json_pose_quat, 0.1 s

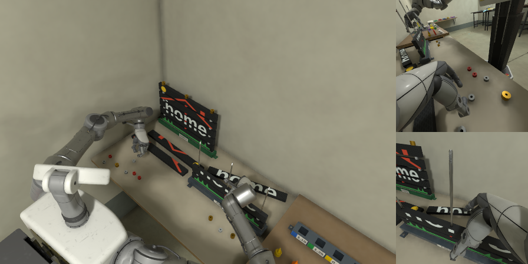R 659 -240 168, 6 47 -88, 99 -12 1, 72, tips 9 -10 133, 17 111 135, 7 47 81, -11 44 71. L 625 360 51, -39 11 -91, 26 96 0, 15, tips 16 -28 122, 18 -73 124, 7 -47 81, -10 -43 71. Base. Camera -131 -519 1270, 62 39 -68, 56 -83 4
{"right": {"position": [0.659, -0.240, 0.168], "rotation": [0.161, -0.724, -0.645, -0.185], "gripper": 0.072, "thumb": [0.009, -0.010, 0.133], "index": [0.017, 0.111, 0.135], "middle": [0.007, 0.047, 0.081], "ring": [-0.011, 0.044, 0.071]}, "left": {"position": [0.625, 0.360, 0.051], "rotation": [0.207, -0.130, -0.969, -0.027], "gripper": 0.015, "thumb": [0.016, -0.028, 0.122], "index": [0.018, -0.073, 0.124], "middle": [0.007, -0.047, 0.081], "ring": [-0.010, -0.043, 0.071]}, "base": [0.000, 0.000, 0.000]}

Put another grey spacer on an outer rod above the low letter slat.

{"right": {"position": [0.626, -0.244, 0.169], "rotation": [0.171, -0.689, -0.682, -0.176], "gripper": 0.059, "thumb": [0.011, 0.000, 0.134], "index": [0.017, 0.100, 0.136], "middle": [0.007, 0.047, 0.080]}, "left": {"position": [0.619, 0.362, 0.037], "index": [0.018, -0.072, 0.124]}}
